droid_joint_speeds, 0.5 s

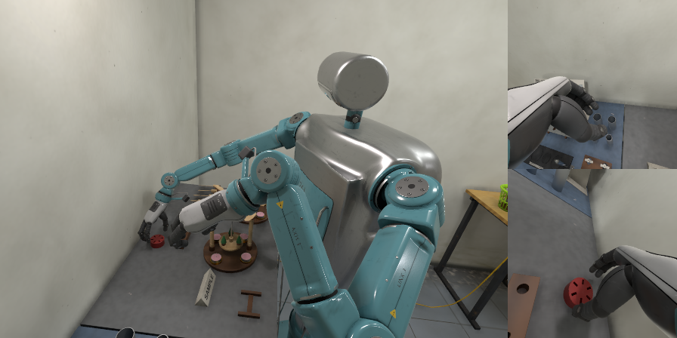R joints 53 39 -65 43 103 -42 -55, 567 -345 53, -2 2 -100, 80 61 0, 69, tips 15 5 124, 21 88 126, 4 89 125. L joints 61 35 -34 128 49 -104 83, 460 131 428, 11 -46 -88, -97 -24 0, 31, tips 15 -23 125, 22 -69 125, 4 -70 125. Torso joints 415. Base. Camera 498 553 784, -31 -84 -44, -95 31 7

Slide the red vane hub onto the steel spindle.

[-0.09, 0.11, -0.01, 0.13, 0.03, 0.24, 0.94, 0.28, 0.000, 0.000, 0.000, 0.000, 0.000, 0.000, 0.000, 0.000, 0.000, 0.00, 0.00, 0.00, 0.00, 0.00, 0.00, 0.00, 0.67, 0.000, 0.000, 0.000, 0.000, 0.000, 0.000, 0.000, 0.000, 0.000, 0.001, 0.000, 0.000, 0.000]
